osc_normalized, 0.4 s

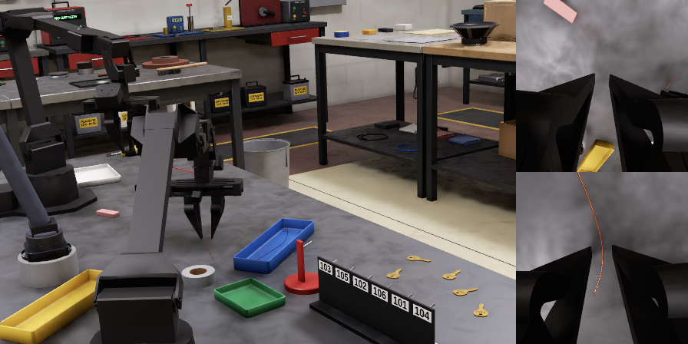R 308 44 12, -1 -2 -100, -87 49 0, 19. L 201 209 166, -1 -2 -100, 89 -46 0, 13. Camera -95 -1285 497, 35 90 -26, 92 -38 -6

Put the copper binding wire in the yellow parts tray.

[-0.018, 0.013, 0.000, 0.002, -0.008, 0.001, 1.00, 0.000, 0.000, 0.000, 0.000, 0.000, 0.000, 0.61]
